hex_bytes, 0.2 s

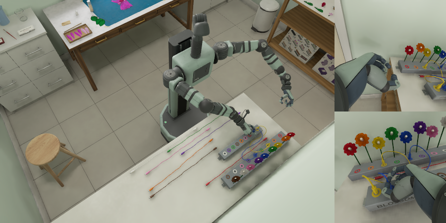R 580 1515 717, 83 55 9, 7 6 -100, 0, tips 17 30 90, 19 43 91, 6 38 53, -9 36 47. L 788 1435 874, -56 50 -66, -77 0 64, 12, tips 14 -22 90, 14 -57 92, 5 -37 63, -8 -34 56. Base. Camera 1570, -2 86 50, 100 3 0

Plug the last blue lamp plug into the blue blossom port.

81B80D7F3800800800FE1800800800800800800800800800800800800800800800800800800D75800800800800800800800800800800800800800800800
